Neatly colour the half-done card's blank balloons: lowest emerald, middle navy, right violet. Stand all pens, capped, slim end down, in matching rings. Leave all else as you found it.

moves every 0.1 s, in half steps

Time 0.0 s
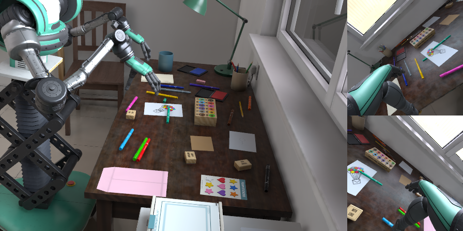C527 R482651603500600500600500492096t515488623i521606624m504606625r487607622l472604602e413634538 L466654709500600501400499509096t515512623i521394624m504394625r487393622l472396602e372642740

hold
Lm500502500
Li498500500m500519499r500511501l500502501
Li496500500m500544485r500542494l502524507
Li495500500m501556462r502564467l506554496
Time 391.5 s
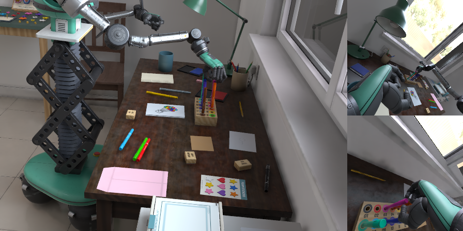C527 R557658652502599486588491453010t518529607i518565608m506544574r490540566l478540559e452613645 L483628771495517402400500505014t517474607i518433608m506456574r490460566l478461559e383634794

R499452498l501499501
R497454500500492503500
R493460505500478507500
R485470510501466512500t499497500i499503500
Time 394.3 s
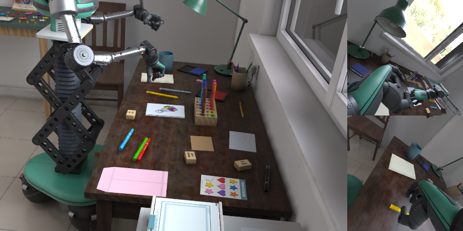C527 R488683699500600498531502595014t517527607i517568608m506544574r490540566l479539560e418631624 L483628771495517402400500505014t517474607i518433608m506456574r490460566l478461559e383634794

R498528501
R499520498
R499508498500500500500
hold
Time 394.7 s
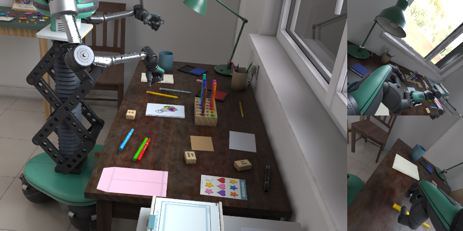C527 R488687699500600500527500596014t517527607i517568608m506544574r490540566l479539560e418631624 L483628771495517402400500505014t517474607i518433608m506456574r490460566l478461559e383634794

hold
R500500500
R499506498
R497514495
R493522493
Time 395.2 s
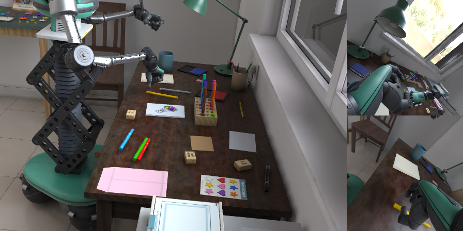C527 R488688699500600500527500596014t517527607i517568608m506544574r490540566l479539560e418631624 L483628771495517402400500505014t517474607i518433608m506456574r490460566l478461559e383634794

R491530491
R493532493
R498530497
R500524500
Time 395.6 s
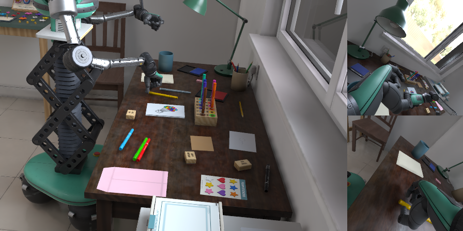C527 R486694698500600500527500596014t517527607i517568608m506544574r490540566l479539560e416632625 L483628771495517402400500505014t517474607i518433608m506456574r490460566l478461559e383634794

R500518500
R500510500
hold
hold
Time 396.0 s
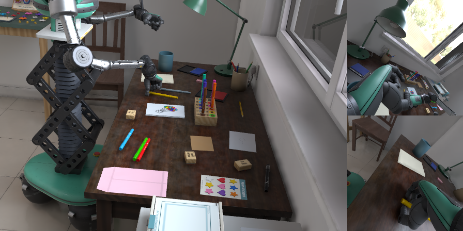C527 R486697698500600500527500596014t517527607i517568608m506544574r490540566l479539560e416633626 L483628771495517402400500505014t517474607i518433608m506456574r490460566l478461559e383634794

R499500498
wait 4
R500502500
hold
R500504500
hold
hold
hold
R500500500i499501501
Rt501503500i500498501
R500498500t501505500i500496501
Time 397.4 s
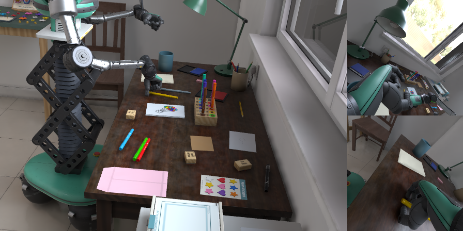C527 R486697698500600500527500596013t517527607i517567608m506544574r490540566l479539560e416633626 L483628771495517402400500505014t517474607i518433608m506456574r490460566l478461559e383634794

Ri501495500
R500500497i501495500
Rt500502500i501495500
Ri500495500
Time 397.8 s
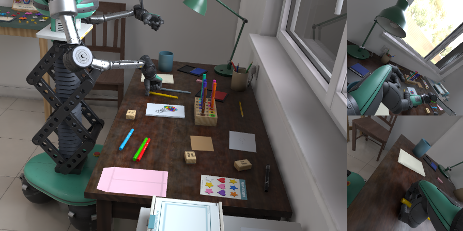C527 R486697698500600500527500596006t518531607i518562608m506544574r490540566l479539560e416633625 L483628771495517402400500505014t517474607i518433608m506456574r490460566l478461559e383634794

Rt500502500i500495500
Rt500503500i500495500
Rt500499499i500499499
Ri500500499m500500499r500500499l500500499
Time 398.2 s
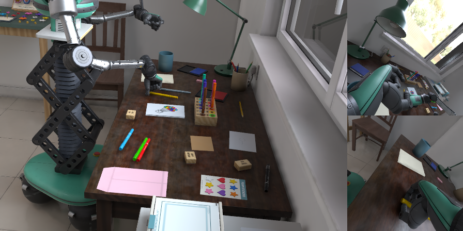C527 R486697698501600500527500596003t518533607i518558608m506544574r490540566l479539560e416632625 L483628771495517402400500505014t517474607i518433608m506456574r490460566l478461559e383634794

hold
Rt500501500i500499500r500500498
Rm500500499l500500499
hold
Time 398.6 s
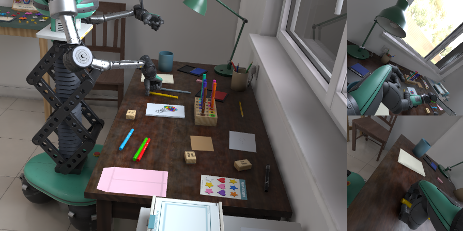C527 R486697698500600500527500596004t518532606i518558608m506544573r490540565l479539559e416632625 L483628771495517402400500505014t517474607i518433608m506456574r490460566l478461559e383634794

hold
R500480500498500497500
R503456500497500492500
R510432497495498486500
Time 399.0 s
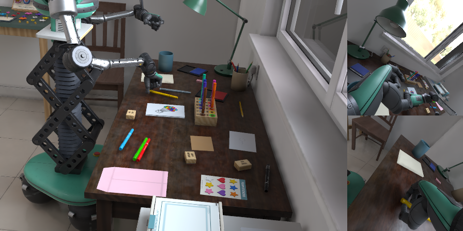C527 R487693698503600499527500596004t518532607i518558608m506544573r490540564l479539558e416632624 L483628771495517402400500505014t517474607i518433608m506456574r490460566l478461559e383634794

R518422494494498482500
R529420492494500482500
R536422492496500483500
R539424489496500483500
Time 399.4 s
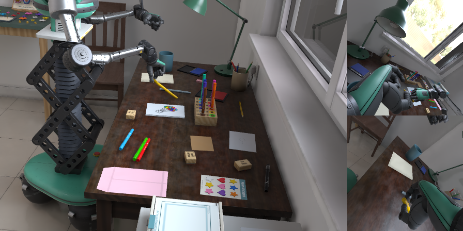C527 R491679696514599496527500596004t518532607i518558608m506544573r490540564l479539558e418629620 L483628771495517402400500505014t517474607i518433608m506456574r490460566l478461559e383634794

R535424490494500482500
R521420495494500482500
R509418499494500482500
R500430500497500485500
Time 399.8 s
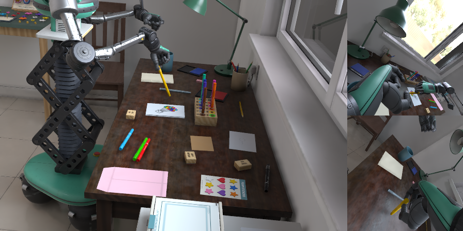C527 R498661695528596492526500596004t518532607i518558608m506544573r490540564l479539558e421626618 L483628771495517402400500505014t517474607i518433608m506456574r490460566l478461559e383634794

R498450501496500488500
R500472500
hold
hold
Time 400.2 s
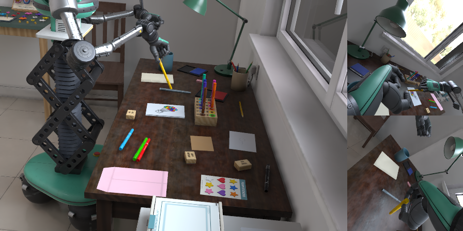C527 R498654695533594491526500596004t518532607i518558608m506544573r490540564l479539558e421625616 L483628771495517402400500505014t517474607i518433608m506456574r490460566l478461559e383634794

hold
hold
hold
hold
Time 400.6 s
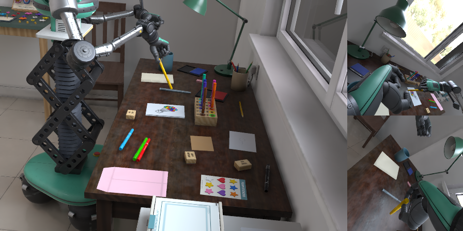C527 R498654695533594491526500596004t518532607i518558608m506544573r490540564l479539558e421625617 L483628771495517402400500505014t517474607i518433608m506456574r490460566l478461559e383634794

hold
hold
hold
R506486498500504500500t500501499i500498499
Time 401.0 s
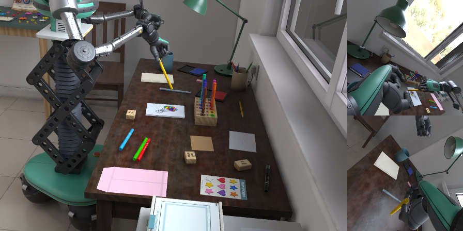C527 R498654695533594491526500596004t518532607i518558608m506544573r490540564l479539558e421625617 L483628771495517402400500505014t517474607i518433608m506456574r490460566l478461559e383634794

R515472497500510497500t500504498i501495498m500500499r500500499l500501499
R531450492501520494500t501507496i502493496m500500497r500500497l501501498
R548436485501528494500t501509496i502491495l501501497
R561424476503534493500m500500497r500500497
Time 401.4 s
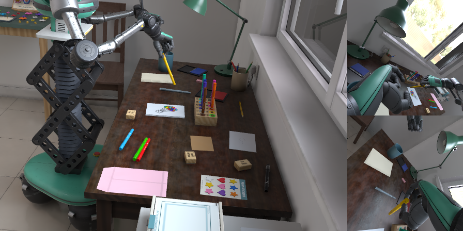C527 R504645693534593487538499592002t518533606i519557608m506544570r490540562l479540556e425625618 L483628771495517402400500505014t517474607i518433608m506456574r490460566l478461559e383634794

R564426466504538495500t501509496i501490495m500500497r500500497l500500498
R566428458507538495500m500500497l500500498
R566432451507538495500m500500497r500500497l500500498
R566436445508538497500
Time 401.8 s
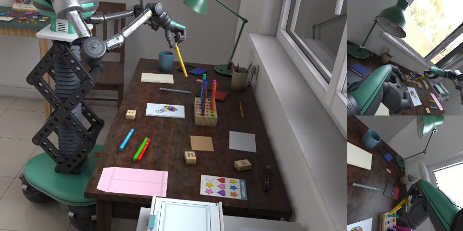C527 R517631685532593482561494579002t518534606i518557608m506544567r491540559l479540554e433622621 L483628771495517402400500505014t517474607i518433608m506456574r490460566l478461559e383634794

R565440439510538497500m500500497r500501498l500501498
R564446435510538497500
R562452431513538498500
R560458430514536500500m500501498r499501499l500501499
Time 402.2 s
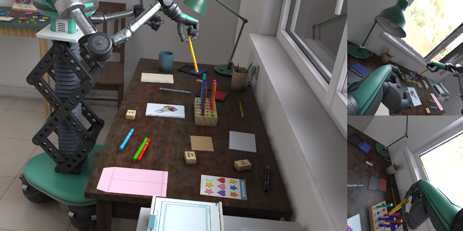C527 R531620672528594481580488559002t518534606i518557608m506544564r491541557l479541552e439617623 L483628771495517402400500505014t517474607i518433608m506456574r490460566l478461559e383634794

R558464427514536500500
R555470426516534501500
R552476428517534503500r500501499
R549482431520534503500
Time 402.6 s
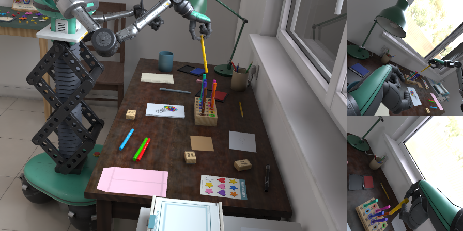C527 R541614659523596485590484540002t518534606i518557608m506545562r490542557l478542551e444613624 L483628771495517402400500505014t517474607i518433608m506456574r490460566l478461559e383634794

R547490432520534503500
R544496434520532503500
R540502439521532505500
R534510448522530507500
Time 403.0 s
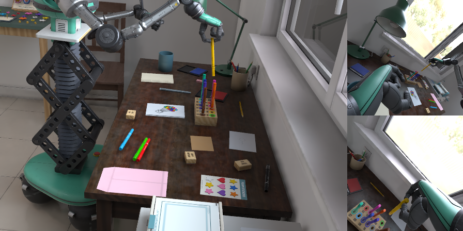C527 R551613645516599496598484512002t518534606i518557608m506545562r490542556l478542551e448609625 L483628771495517402400500505014t517474607i518433608m506456574r490460566l478461559e383634794

R531514453523530508500
R523520464521526509500
R517520473519522509500
R513520483515518507500
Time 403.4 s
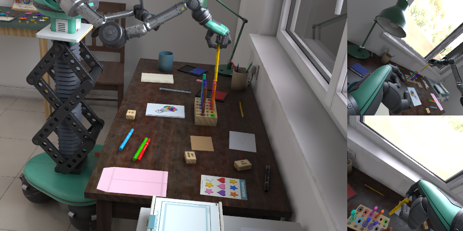C527 R556616638510599508599490493002t518534606i518557608m506545562r490542556l478542551e451606627 L483628771495517402400500505014t517474607i518433608m506456574r490460566l478461559e383634794

R509514491511514505500
R503508498507508503500
hold
hold
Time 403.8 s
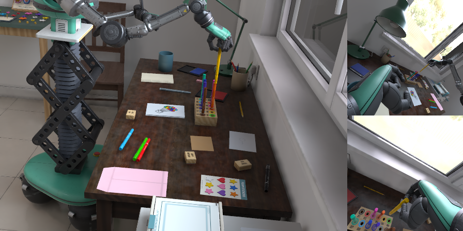C527 R557619637508599514599494485002t518534606i518557608m506545562r490542556l478542551e452606628 L483628771495517402400500505014t517474607i518433608m506456574r490460566l478461559e383634794

R497522500
R497546500
R497568500
R498574501
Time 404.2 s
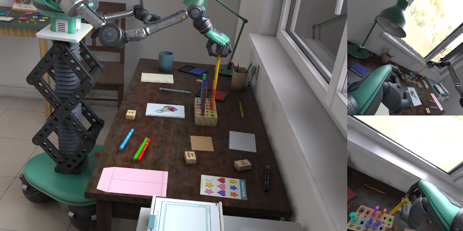C527 R557627636508599514599494485002t518534606i518557608m506545562r490542556l478542551e449609628 L483628771495517402400500505014t517474607i518433608m506456574r490460566l478461559e383634794

R497580502
R498578501
R498570501
R500560500
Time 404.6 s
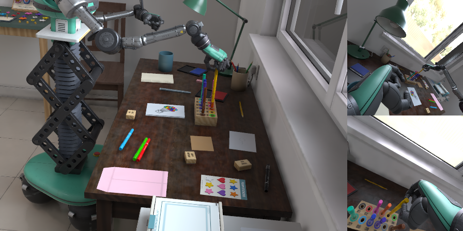C527 R557641637508599514599494485002t518534606i518557608m506545562r490542556l478542551e446614629 L483628771495517402400500505014t517474607i518433608m506456574r490460566l478461559e383634794

R500546500
R499532498
R499516498
hold
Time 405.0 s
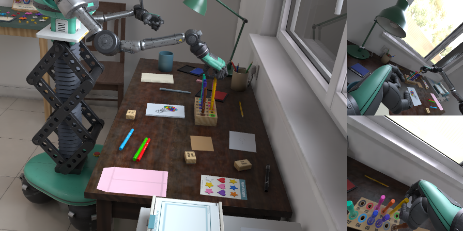C527 R556650637508599514599494485002t518534606i518557608m506545562r490542556l478542551e445616630 L483628771495517402400500505014t517474607i518433608m506456574r490460566l478461559e383634794

hold
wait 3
R500500500
R503504498
R504506495
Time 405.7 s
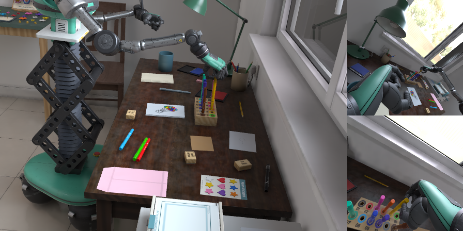C527 R557650636508599514599494485002t518534606i518557608m506545562r490542556l478542551e445616630 L483628771495517402400500505014t517474607i518433608m506456574r490460566l478461559e383634794

R505506494
R504506495
R500508497
R499512498
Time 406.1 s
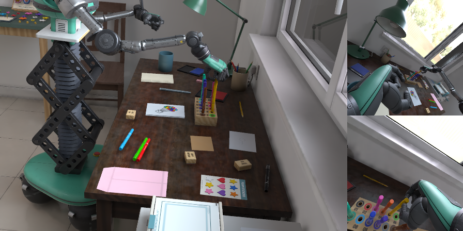C527 R558651636508599514599494485002t518534606i518557608m506545562r490542556l478542551e445615630 L483628771495517402400500505014t517474607i518433608m506456574r490460566l478461559e383634794

R500514500
R500512500
R500510500
R500512500
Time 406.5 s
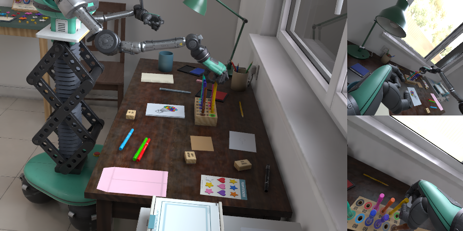C527 R558654635508599514599494485002t518534606i518557608m506545562r490542556l478542551e445616630 L483628771495517402400500505014t517474607i518433608m506456574r490460566l478461559e383634794

R498512501
R498512501
R500510500
R500512500
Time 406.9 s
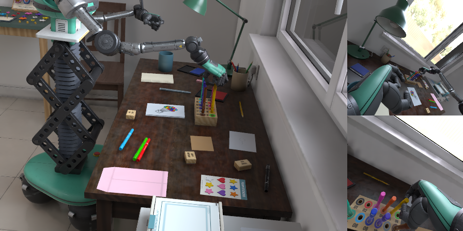C527 R557657635508599514599494485002t518534606i518557608m506545562r490542556l478542551e445616631 L483628771495517402400500505014t517474607i518433608m506456574r490460566l478461559e383634794

R500512500
R500510500
R500508500
R500508500
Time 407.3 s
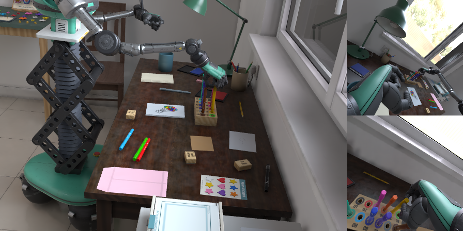C527 R558659636508599514599494485002t518534606i518557608m506545562r490542556l478542551e445616631 L483628771495517402400500505014t517474607i518433608m506456574r490460566l478461559e383634794

R500508500
R500506500
hold
hold
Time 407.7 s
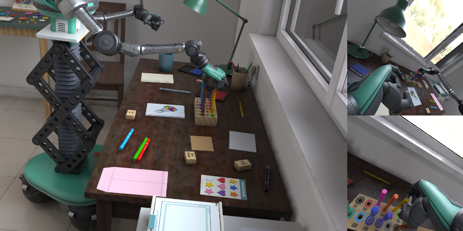C527 R558660636508599514599494485002t518534606i518557608m506545562r490542556l478542551e445617631 L483628771495517402400500505014t517474607i518433608m506456574r490460566l478461559e383634794

hold
Rt500505498i501495497
Rt499500500i500499500
Rt500499500i500501500
Rt500498500i500502500
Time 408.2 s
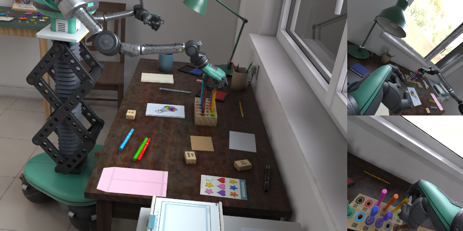C527 R558660636508599514599494485004t517533607i518558609m506545562r490542556l478542551e445617631 L483628771495517402400500505014t517474607i518433608m506456574r490460566l478461559e383634794

Rt501497500i500502499
Rt501496500i500503499
Rt500495500i499506500m500499504r500500503l500498502
Rt499498500i499505500m500498507r500499504l501498503
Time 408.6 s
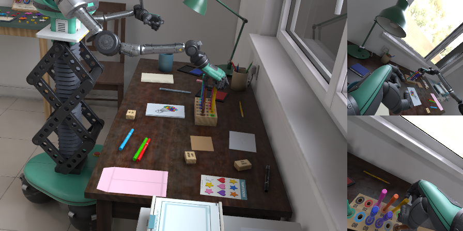C527 R558660636508599514599494485011t518528607i518563608m506544564r490542557l478541552e445617631 L483628771495517402400500505014t517474607i518433608m506456574r490460566l478461559e383634794

Rt499501500m500498508r500498507l501498506
Rm500499507
Rm500501505r500500504l500499503
Rr500500502l500500502
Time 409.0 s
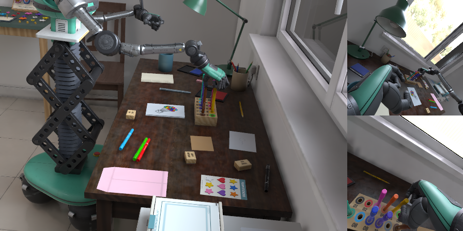C527 R558660636508599514599494485009t517529607i517565608m506543572r490540563l479539557e445617631 L483628771495517402400500505014t517474607i518433608m506456574r490460566l478461559e383634794

Rr500500502l500500502
Rm500500501r500500502
Rr500500502
R500490500 L503504493503502498500
R500472500 L506514481508506494500
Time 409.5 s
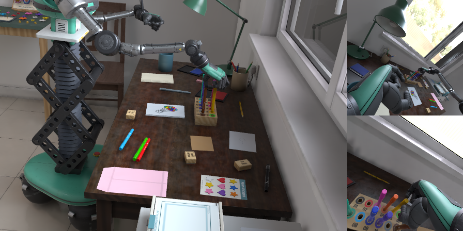C527 R557659636508599514599494485009t517530607i517565608m507543574r490540566l479539559e445617631 L483629770494519402400501506014t517474607i518433608m506456574r490460566l478461559e383634794

R500456500 L512528465515510487500
R500450500 L518540450523516481500
R491454491506500501500 L523544439527520479500
R474460477516502506500 L525544435525522477500
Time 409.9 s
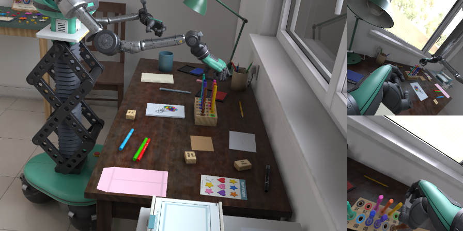C527 R557650635508599515599494484009t517530607i517565608m507543574r490540566l479539559e445615630 L486636762487533406402510517014t517474607i518433608m506456574r490460566l478461559e388635794

R448474458522504507500t500497500i500503500 L522542435525522477500
R428484444515506504500 L521540436525522477500
R412498435508504501500 L519538437525524477500
R407502436504502502500 L520538439525524477500
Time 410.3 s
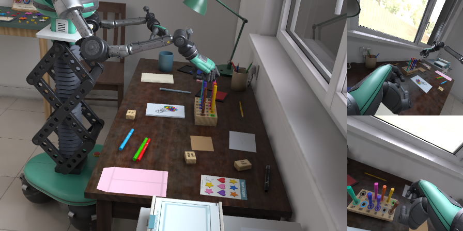C527 R544647625506597525598498481013t517527607i517567608m507544574r490540566l479539559e435620621 L491646749479551416409521535014t517474607i518433608m506456574r490460566l478461559e398636793

R406504437t500499500 L520538442524524478500
R407504439498500501500 L519538444524526478500
R405506440 L519536447523526477500
R404506441496498501500 L517534448521526478500
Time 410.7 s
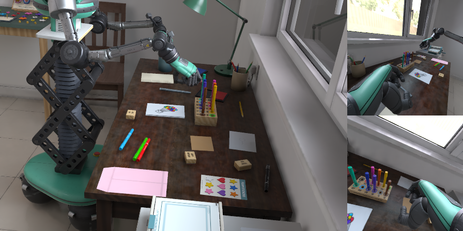C527 R523648611507597525598498480014t517526607i517568608m507544574r490540566l479539559e417625613 L495655737474569432423527557014t517474607i518433608m506456574r490460566l478461559e408636792

R402504442494498502500 L516532450521526478500
R402502445492498503500 L515532452521528478500
R401502448491496504500 L514532458521528478500
R401502450490494503500 L513532459519528479500
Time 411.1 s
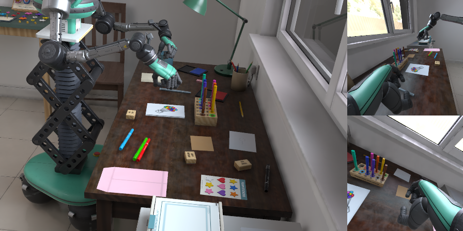C527 R503648599505598519598498482014t517526607i517568608m507544574r490540566l479539559e399625607 L498663728473582449440527575014t517474607i518433608m506456574r490460566l478461559e418636789

R400500453487492502500e413496498 L512530462518528477500
R398498457485492503500e416496506 L510530463518528477500
R400496463483490504500 L508530467521528478500
R406496471482488506500 L508530470519528479500
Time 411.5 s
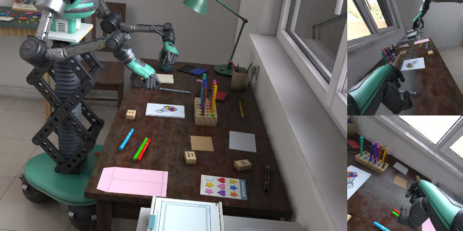C527 R483648590503600508599498488014t517526607i517568608m507544574r490540566l479539559e382624608 L501670721477591466461523589014t517474607i518433608m506456574r490460566l478461559e426634786

R420494478485488506500 L507528473519530479500
R439494487487490507500 L507528475519530479500
R461496493491492504500 L507528478518530477500
R483498497 L504528482518530480500
